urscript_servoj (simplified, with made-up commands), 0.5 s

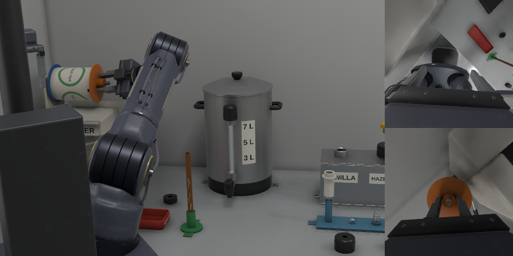R joints 32 47 8 56 65 55 18, 722 -376 316, 79 58 -19, -47 37 -80, 38. L joints -55 22 2 78 -12 96 57, 305 -51 434, 0 0 -100, 0 -100 0, 110. Torso joints 524. Base. Camera -1088 158 732, 87 -40 -29, -43 -90 -5
right: servoj([0.5638, 0.8191, 0.1461, 0.9687, 1.1312, 0.9582, 0.3196])
right: rq_move(167)
left: servoj([-0.9570, 0.3892, 0.0281, 1.3684, -0.2023, 1.6779, 0.9926])
left: rq_move(0)
set_torso([0.524])
set_base([0.000, 0.000, 0.0000])

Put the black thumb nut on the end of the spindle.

right: servoj([0.5833, 0.7973, 0.1441, 0.9939, 1.1286, 0.9714, 0.3099])
right: rq_move(110)
left: servoj([-0.9581, 0.3889, 0.0284, 1.3687, -0.2025, 1.6780, 0.9939])
set_base([0.000, 0.000, -0.0001])
